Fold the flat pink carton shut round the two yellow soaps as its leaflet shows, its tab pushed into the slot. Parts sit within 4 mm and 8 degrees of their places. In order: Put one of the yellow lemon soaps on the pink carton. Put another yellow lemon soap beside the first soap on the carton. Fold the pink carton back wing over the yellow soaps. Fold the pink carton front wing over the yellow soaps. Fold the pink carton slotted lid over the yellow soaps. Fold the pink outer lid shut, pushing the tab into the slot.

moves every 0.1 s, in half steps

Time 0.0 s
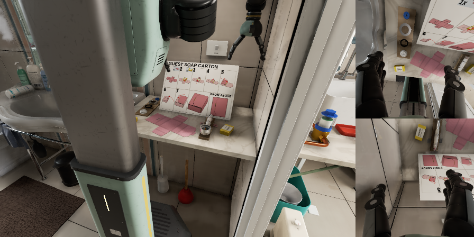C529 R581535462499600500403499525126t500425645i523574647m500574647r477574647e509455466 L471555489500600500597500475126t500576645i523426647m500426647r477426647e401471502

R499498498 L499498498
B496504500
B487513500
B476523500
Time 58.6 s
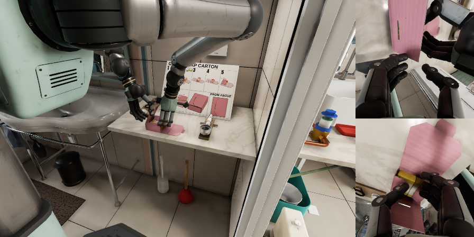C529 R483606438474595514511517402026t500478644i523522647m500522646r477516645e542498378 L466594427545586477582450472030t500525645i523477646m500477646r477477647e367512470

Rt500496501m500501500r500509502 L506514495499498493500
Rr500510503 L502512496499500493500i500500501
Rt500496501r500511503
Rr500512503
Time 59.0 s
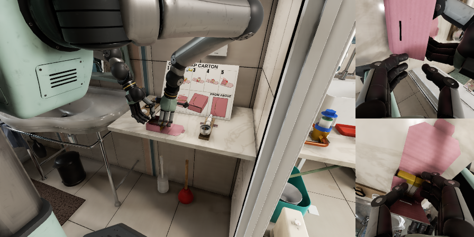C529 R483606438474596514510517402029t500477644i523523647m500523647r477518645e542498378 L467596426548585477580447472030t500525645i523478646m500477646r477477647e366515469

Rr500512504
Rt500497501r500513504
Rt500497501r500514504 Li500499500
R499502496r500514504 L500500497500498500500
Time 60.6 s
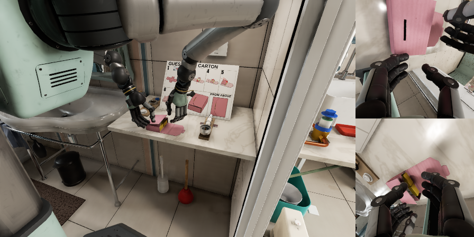C529 R495599440473594519565533431030t500475645i523523647m500523647r477524647e546491371 L467602426548585478580447473030t500525645i523479646m500477646r477477647e366518469

R515500545520444504500 L500508500
R510504549518444508500e488522523 L499506498
R503508553516446513500e485528534 L499506498i500495501
R487512553512454516500
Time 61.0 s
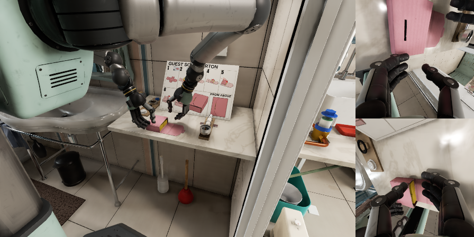C529 R497601451458589516583545467030t500476645i523523647m500523647r477523647e544494376 L468603426548585478580447473030t500525645i523479646m500477646r477477647e366519468

R473516555507466518500 Li500493502
R458520549505478512500 L497504500
R447518540504486507500 Li500492502
R447514527 Li500491503
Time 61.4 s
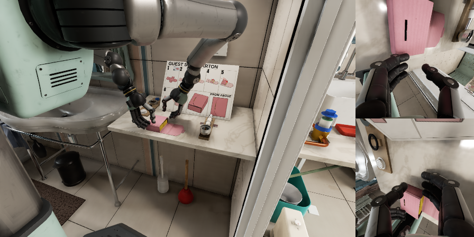C529 R487605461448585511583553482030t500476645i523523647m500523647r477523647e536500387 L467603426548585478580447473030t500525645i523480645m500477646r477477647e366519468

R456510516 Li500490503
R472504508500500500500
Li500489503
hold
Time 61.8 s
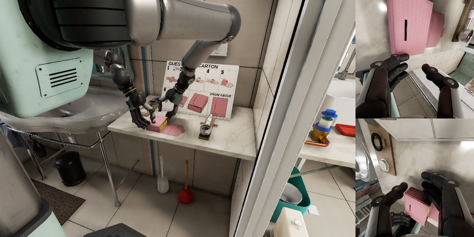C529 R483606463448585511583553482030t500476645i523523647m500523647r477523647e533501391 L467603426549585478580447473030t500525645i523480646m500477646r477477647e366519468

Li500488503
R499500498
Li500487503
R499500498
Li500486503
R500500497
Li500485503
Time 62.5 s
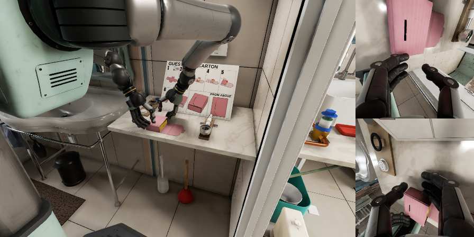C529 R483606463448585511583553482030t500476645i523523647m500523647r477523647e533502391 L468602426549585478580447473030t500525645i523479646m500477646r477477647e366519468

R499500498
Li500485503
R493498498500496500500 Li500485503
R482498494500482500500 Li500484503
R475498492500474500500
